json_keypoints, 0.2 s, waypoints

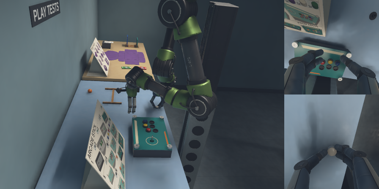R 128 -287 21, 0 0 -100, -91 -42 0, 18, tips 0 -19 146, 12 16 147, -12 17 147. L 261 80 191, 0 0 -100, 34 -94 0, 42, tips 0 30 145, 12 -29 147, -12 -29 146. Base. Camera 81 1106 820, 10 -88 -46, -98 -16 8
{"right": {"points": [127.5, -286.4, 140.7, 145.2, -278.7, 20.8, 110.9, -294.7, 20.7], "thumb": [0.0, -18.8, 145.8], "index": [11.5, 15.6, 147.0], "middle": [-11.5, 16.6, 147.0]}, "left": {"points": [260.9, 80.1, 311.1, 271.3, 50.9, 191.0, 250.0, 109.3, 191.1], "thumb": [0.0, 30.3, 145.4], "index": [11.5, -28.9, 146.6], "middle": [-11.5, -28.9, 146.5]}, "base": [0.0, 0.0, 0.000]}

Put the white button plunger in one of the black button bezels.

{"right": {"points": [127.1, -286.8, 148.1, 137.4, -282.5, 28.2, 117.9, -291.6, 28.1], "thumb": [0.0, -9.2, 141.8], "index": [11.5, 10.7, 144.4], "middle": [-11.5, 9.6, 144.5]}, "left": {"points": [269.7, 72.7, 306.3, 280.2, 43.6, 186.3, 258.7, 101.9, 186.4], "thumb": [0.0, 30.5, 145.3], "index": [11.5, -28.6, 146.6], "middle": [-11.5, -29.0, 146.4]}}
